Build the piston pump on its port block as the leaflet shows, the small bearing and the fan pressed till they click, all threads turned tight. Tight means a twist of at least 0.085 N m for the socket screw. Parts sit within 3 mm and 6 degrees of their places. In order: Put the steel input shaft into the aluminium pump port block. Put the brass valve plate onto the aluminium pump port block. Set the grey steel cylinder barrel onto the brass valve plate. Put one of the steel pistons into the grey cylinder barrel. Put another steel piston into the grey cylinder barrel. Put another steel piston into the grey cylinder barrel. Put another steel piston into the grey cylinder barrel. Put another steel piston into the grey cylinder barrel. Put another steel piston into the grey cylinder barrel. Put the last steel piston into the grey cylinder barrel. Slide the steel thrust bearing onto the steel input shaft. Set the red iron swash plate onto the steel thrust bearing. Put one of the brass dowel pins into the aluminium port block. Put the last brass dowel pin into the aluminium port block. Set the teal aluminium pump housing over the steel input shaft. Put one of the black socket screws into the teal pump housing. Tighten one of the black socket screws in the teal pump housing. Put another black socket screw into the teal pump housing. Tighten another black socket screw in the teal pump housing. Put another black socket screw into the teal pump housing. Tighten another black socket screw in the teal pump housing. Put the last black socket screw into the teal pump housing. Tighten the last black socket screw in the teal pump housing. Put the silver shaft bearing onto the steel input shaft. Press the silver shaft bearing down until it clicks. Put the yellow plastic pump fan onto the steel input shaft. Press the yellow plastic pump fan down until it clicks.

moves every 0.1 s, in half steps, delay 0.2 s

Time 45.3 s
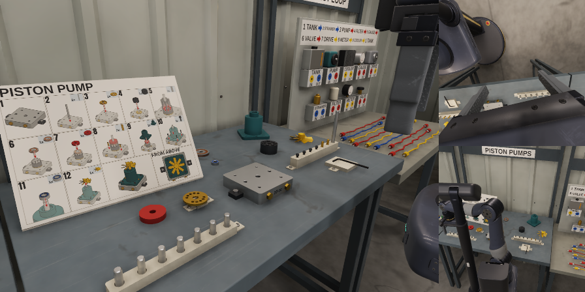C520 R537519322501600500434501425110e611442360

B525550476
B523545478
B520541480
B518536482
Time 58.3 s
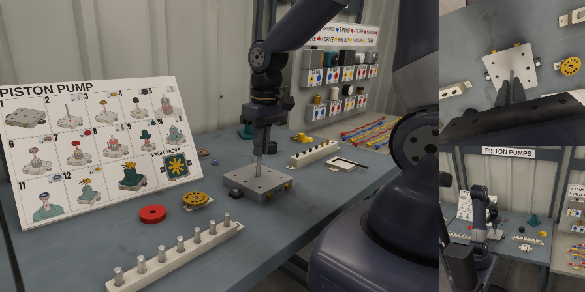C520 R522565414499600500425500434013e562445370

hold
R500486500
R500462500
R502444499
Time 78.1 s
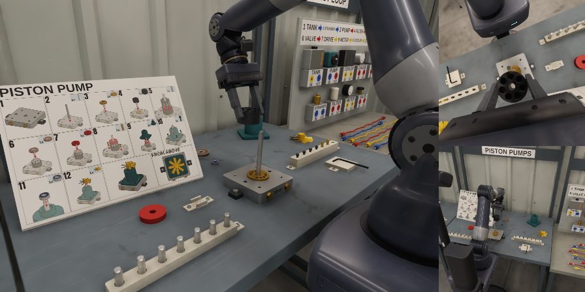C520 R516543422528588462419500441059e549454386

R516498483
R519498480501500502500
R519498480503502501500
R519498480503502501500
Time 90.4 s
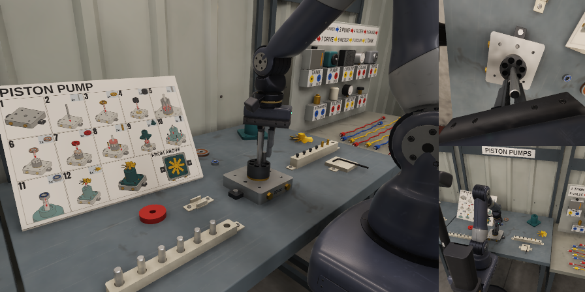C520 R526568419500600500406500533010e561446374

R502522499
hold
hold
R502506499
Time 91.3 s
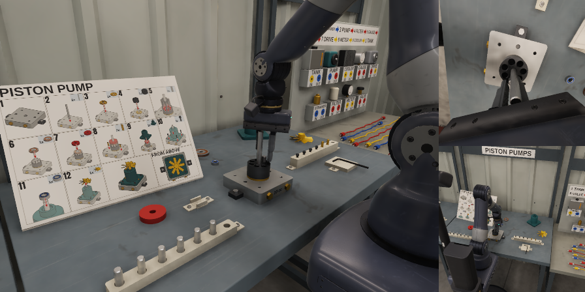C520 R526571419500600500406500533016e560447376

R500474500
R501452502
R502440499
R502438499
R500436500
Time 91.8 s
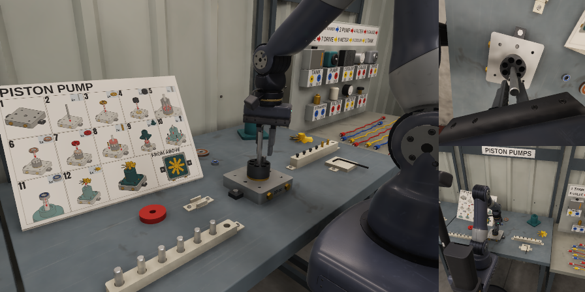C520 R526563419500600500406500533016e564445370

R502436499
R500436496500498500500
R494442487500494500508
R481466467500482500500
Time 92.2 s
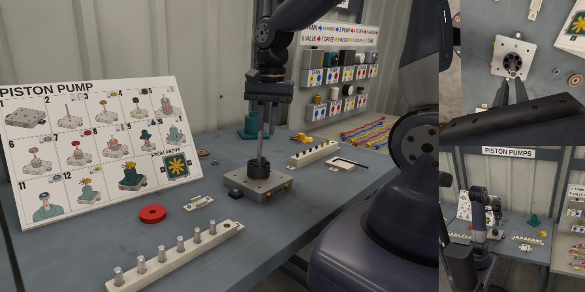C520 R526549419500600500406500533016e570443363

R467494443500470500500
R456514419500460500500
R447526406497452499500
R443532399497446499500
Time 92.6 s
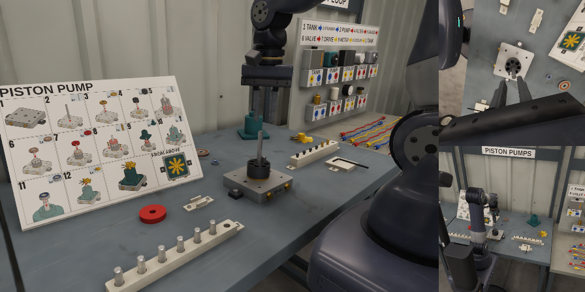C520 R520544410500600500401500517024e572442357

R441534393498444501500
R440534391499444503500
R441532393498444501500
R443530399498448501500
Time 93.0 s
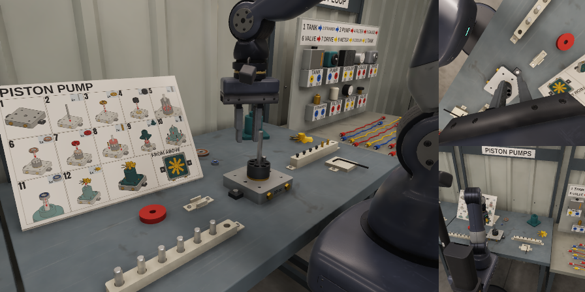C520 R509550390501600500402501481024e570442356

R447534406498452501500
R459546426498462501500
R472560452498474501500
R486568476498486501500
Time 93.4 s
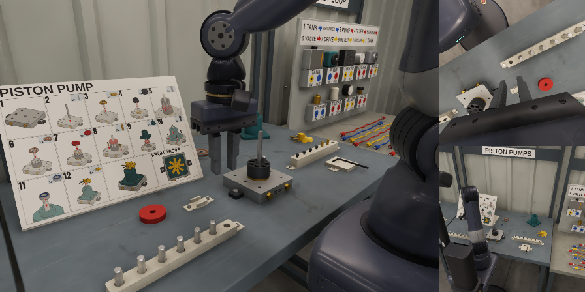C520 R497557368501600500416501445024e560443355

R497568495
R501556502
R501542502
R501532502
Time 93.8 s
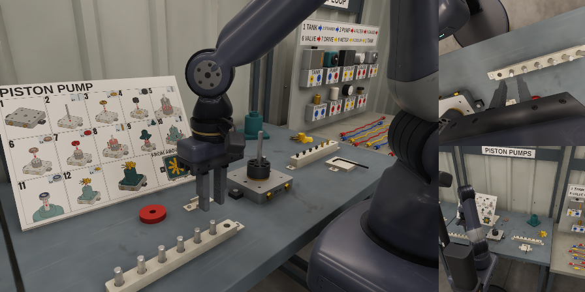C520 R493571361501600500424500435024e547447355

R503528501
R503516501
R503504501500500500476
hold
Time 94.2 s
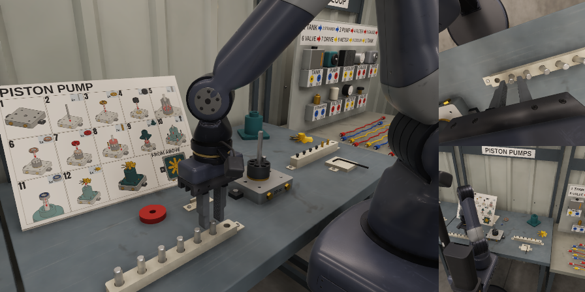C520 R493579361501600499424500435024e540450356

hold
hold
hold
hold
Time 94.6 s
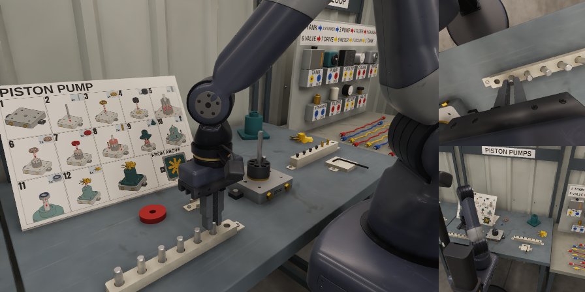C520 R493580361501600499424500435010e540451356

R502476499
R501452502
R502438504
R502436513
R501448538
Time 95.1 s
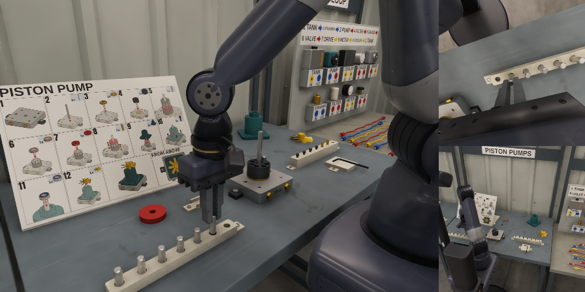C520 R493575361501600499424500435010e544449355

R499464565
R499476592
R498482610
R498486619
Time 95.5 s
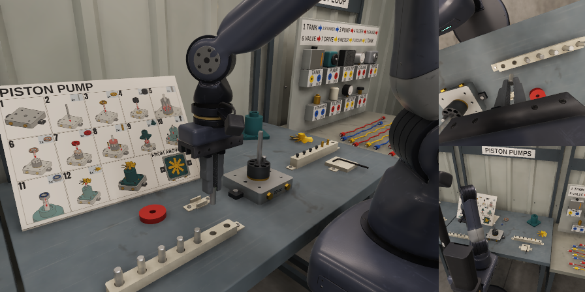C520 R492563371501600499424500435010e552446358

R501486624
R510488624
R524490617
R556498600
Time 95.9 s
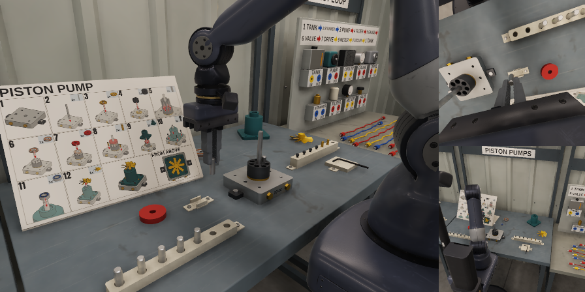C520 R492560394500600498424499435010e550447365

R584504579
R597508552
R599512529
R580512514
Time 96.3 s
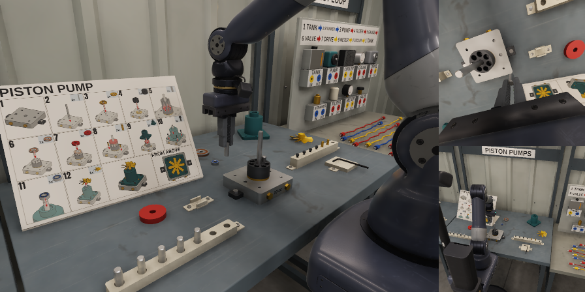C520 R503560416500600498424499435010e554448373

R555508507
R528504502
hold
hold
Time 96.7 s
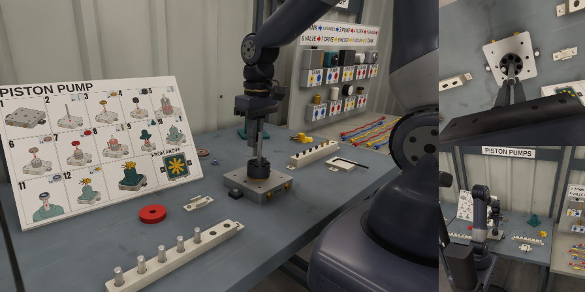C520 R520562420500600499424499435010e561446373

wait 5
R502500499
hold
hold
R502508499
R502518499
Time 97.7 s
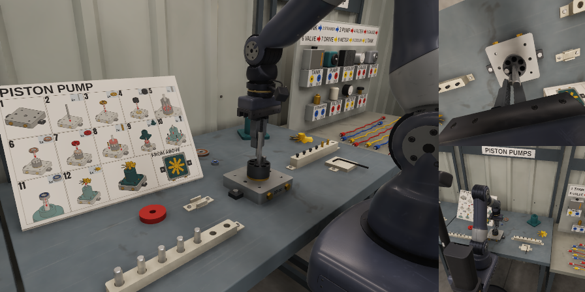C520 R521562420500600499424500435010e561446373

R502522499
R502520499
hold
R502506499
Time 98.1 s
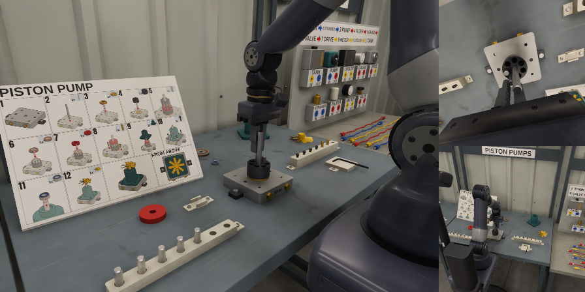C520 R521566420500600499424500435010e559447375

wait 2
R502516499
R502526499
R502530499
R501528497
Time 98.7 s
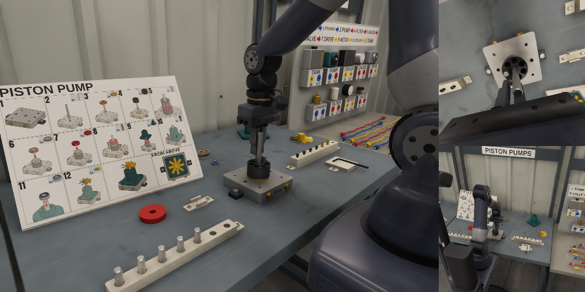C520 R521568420500600499424500435010e558447376

R501524497500500500500
R502520499
R502516499
hold
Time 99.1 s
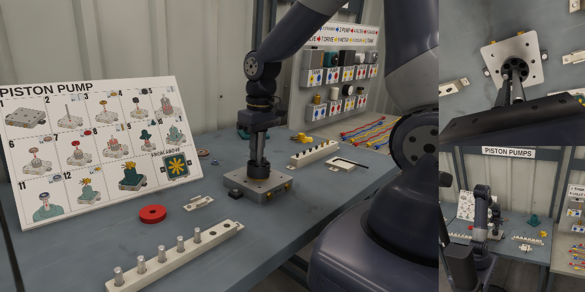C520 R521571420500600500424500435010e557448378

hold
R502506499
R502500499500500500510
R502498499500500500506
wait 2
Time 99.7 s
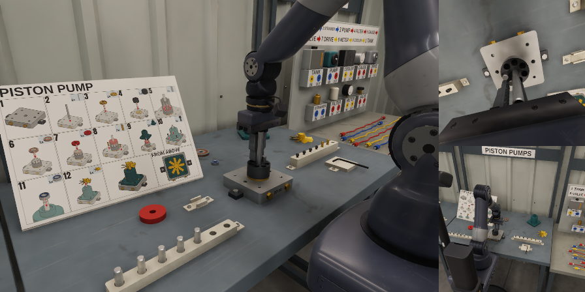C520 R521571420500600499424500435018e557448377

R502496499
R502476499
R499454498500500500508
R494440496500498500500
R485440492500494500500
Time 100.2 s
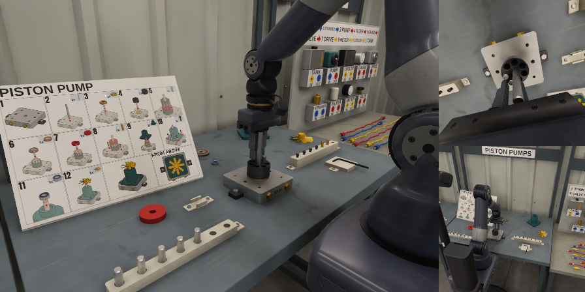C520 R521569420500600499424500435016e558447376

R465460479500488500500
R443482466500480500500
R427496442500472500500
R422502423498466501500
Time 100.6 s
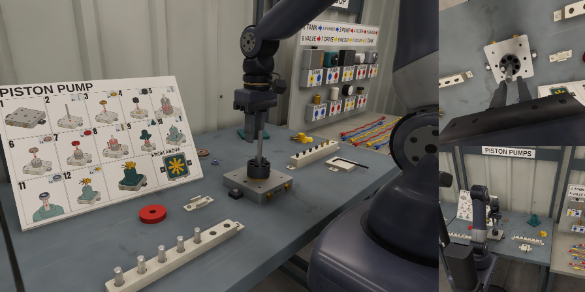C520 R517557418500600500427500431024e562445370

R431504405498460501500
R443504394498458501500
R455504386498460501500
R464504382498460501500
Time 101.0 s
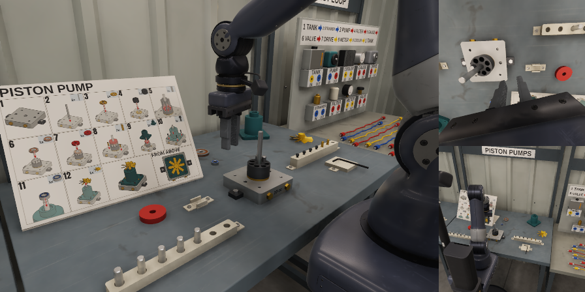C520 R499557399501600500450500413024e556445364

R469504379499458503500
R469504384499460503500
R473504395498464501500
R477510409498470501500
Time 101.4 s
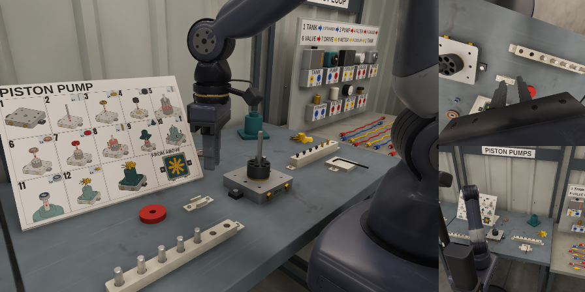C520 R491558373500600500479500402024e554445356

R484528432498478501500
R490550458498486501500
R496562482
R500564496500498500500
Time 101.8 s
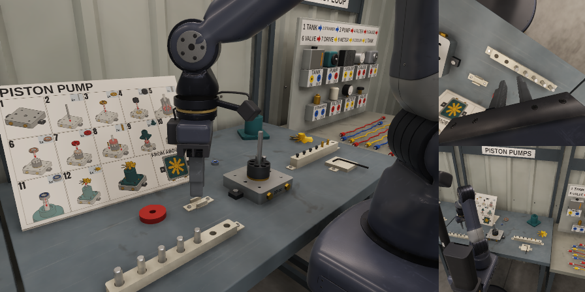C520 R486561357500600500498500400024e550446353

R503552501
R501538502
R503530501
R503526501
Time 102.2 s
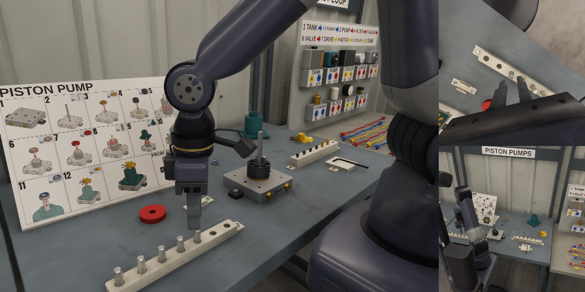C520 R486575354501600500501500400024e539451352

R503516501
R501504502500500500476
hold
hold
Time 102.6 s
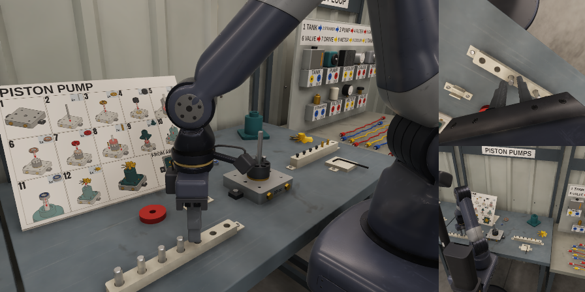C520 R486580354500600500501500400024e536452352

hold
hold
hold
hold
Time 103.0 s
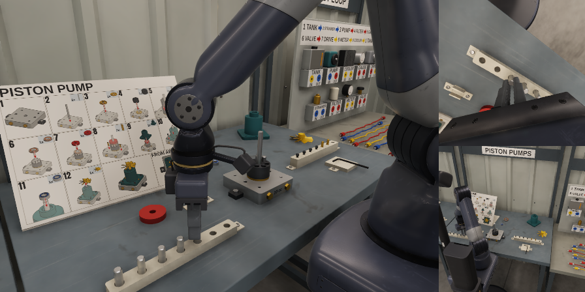C520 R486580354501600500501500400010e536452352

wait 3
R503476501
R503452501
R503438501
R504438503
R509440513
R517448530
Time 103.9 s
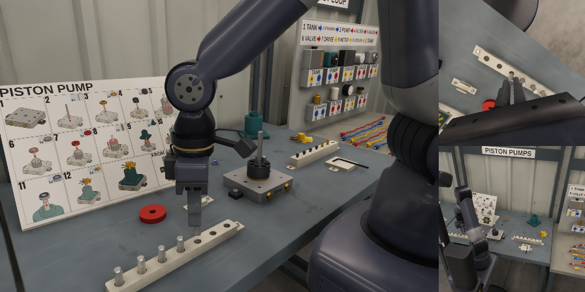C520 R486572354500600500501500400010e542449352

R528468553
R537488575
R546500593
R554502605500500500500
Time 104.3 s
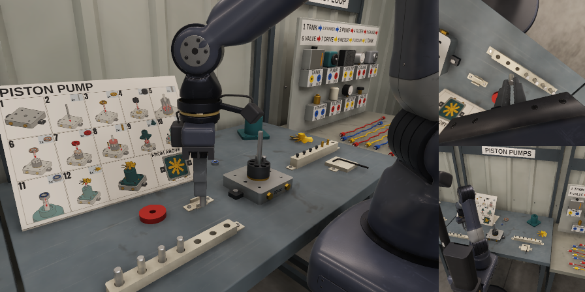C520 R489561361500600500501500400010e552446354

R557502610
R556502613
R555502611
R554502609
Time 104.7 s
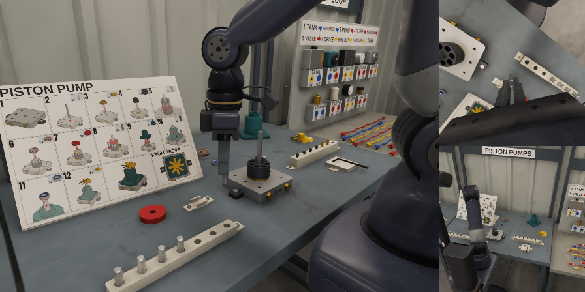C520 R500561382500600498501498400010e558444360

R552502606
R548502597
R536502574
R526500552
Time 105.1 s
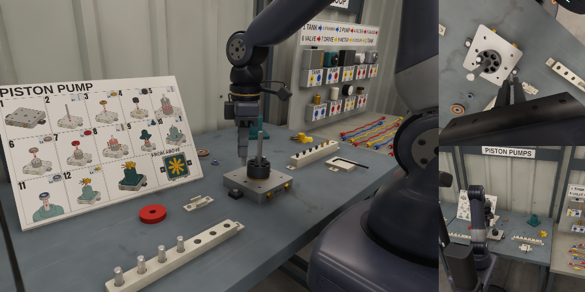C520 R511562406500600498501498400010e560445367

R515500526
R504500509
hold
hold
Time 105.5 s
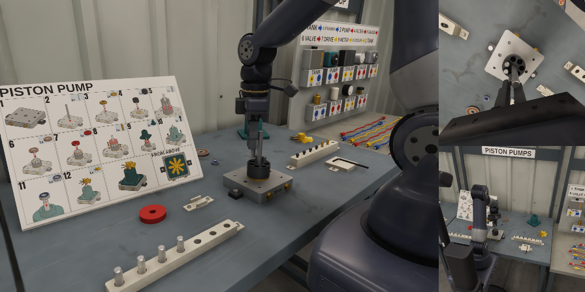C520 R517562418500600499501499400010e560446372

hold
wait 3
R501500497
hold
hold
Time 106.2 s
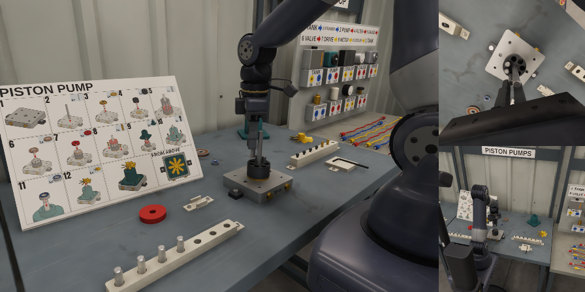C520 R517562417500600499501499400010e560446372

hold
R500508500
R500518500
R500522500
R502520499
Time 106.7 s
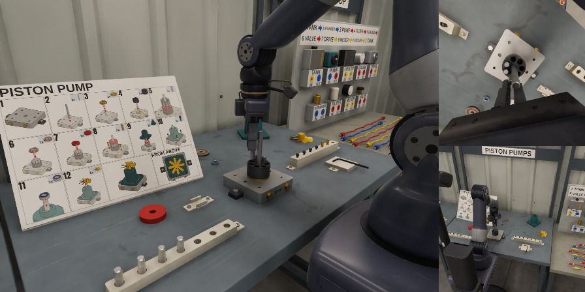C520 R517563417500600499501499400010e559446372

R502512499
hold
R502506499500498500500
hold
hold
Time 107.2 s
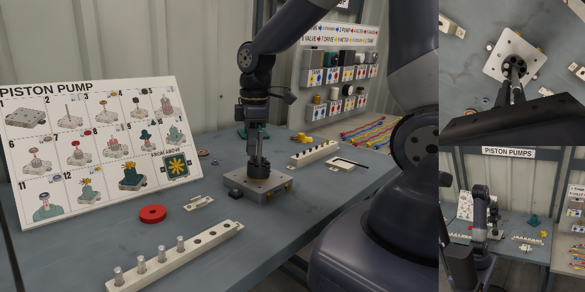C520 R517566417500600499501499400010e558447374

R501516497
R501528497
R501530497
R501528497
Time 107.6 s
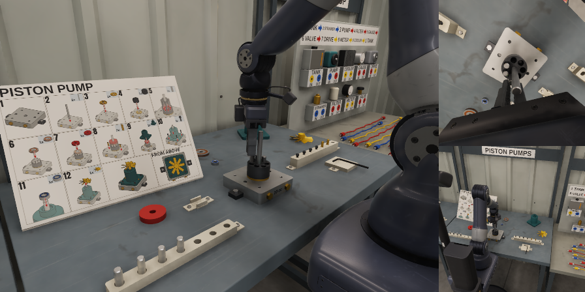C520 R517567417500600500502500400010e557447374

R501524497
R501522497
R501518497
hold
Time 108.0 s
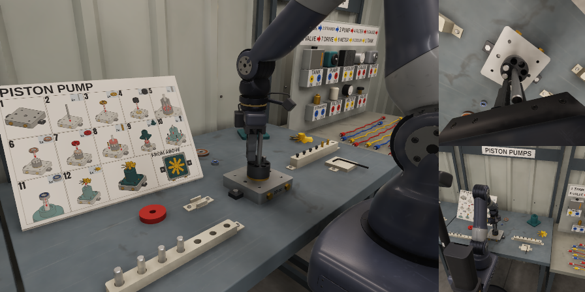C520 R517570417500600500502500400010e556448376

hold
R501506497
R501500497498502501510
R501498497498502501506
hold
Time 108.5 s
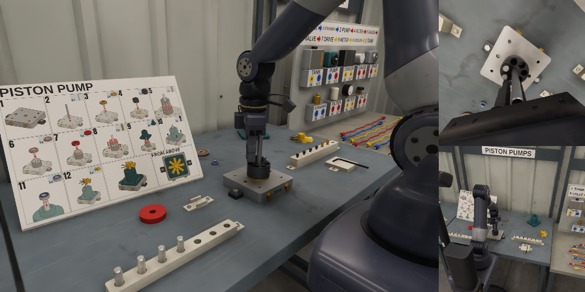C520 R517571417500600500502500400011e555448376

hold
R501496502
R501476502
R501456497500498500508
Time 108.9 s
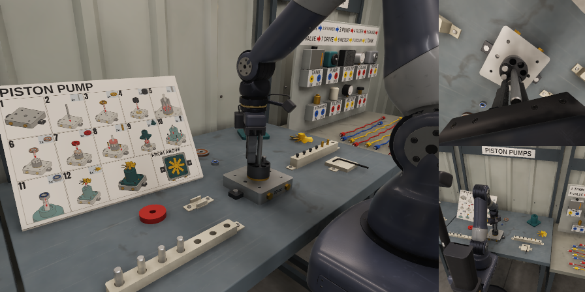C520 R517571417500600499501499400016e556448376

R494446483500494500500
R484450468500488500500
R473468446500482500500
R462488427500474500500
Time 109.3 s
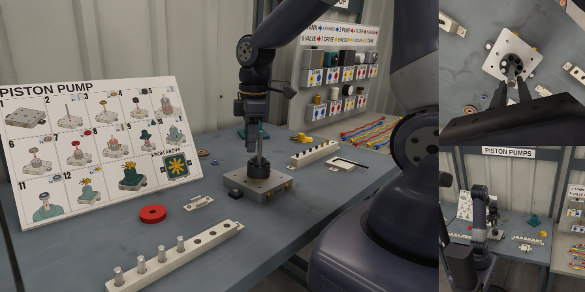C520 R515560414500600499506499400024e561445369

R453498409500468500500
R448500399500464500500
R444500396498462501500
R444502396498462501500
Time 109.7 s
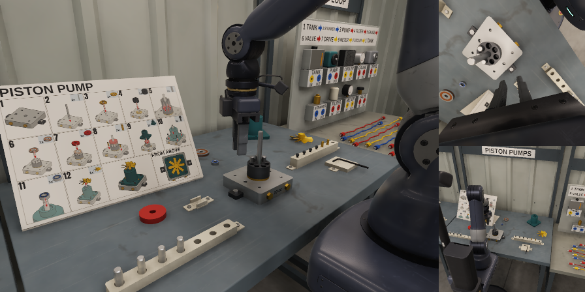C520 R506558398500600500525500403024e561444364

R443502394498462501500
R442500392498462501500
R443500394498462501500
R447500397498462501500
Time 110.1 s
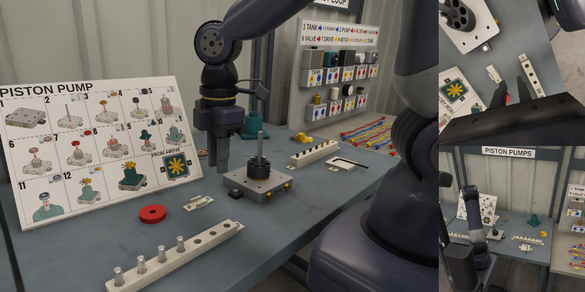C520 R494559375501600500551500414024e557445358

R452502408498466501500
R460508424498472501500
R472530447498482501500
R482550469498488501500
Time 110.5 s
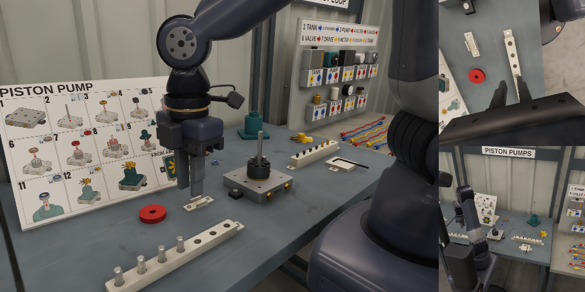C520 R482559354501600500572500431024e549446352

R493560486
R500562496
R503550501
R502536504
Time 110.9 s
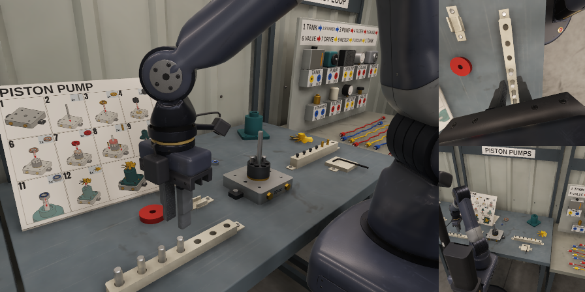C520 R479572347501600499577499437024e538451349

R501528502
R503526501
R503516501
R503504501500500500476
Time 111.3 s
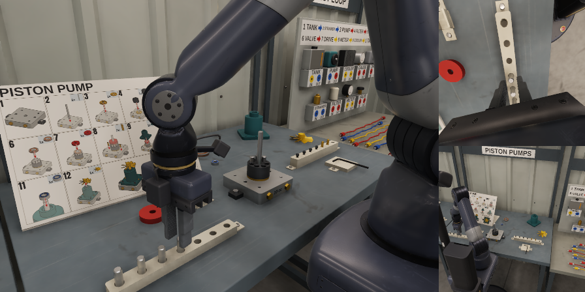C520 R479579348501600499577499436024e533454349

hold
hold
hold
hold
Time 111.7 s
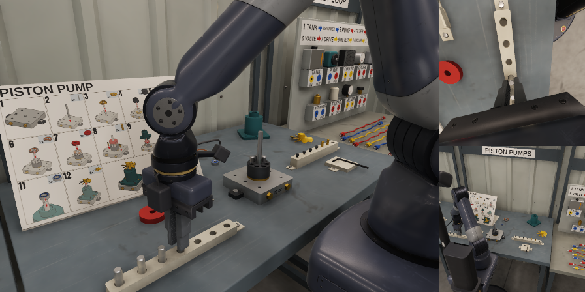C520 R479580348501600499577499436011e532455349

hold
R501474502
R501450502
R503438501
R505438502
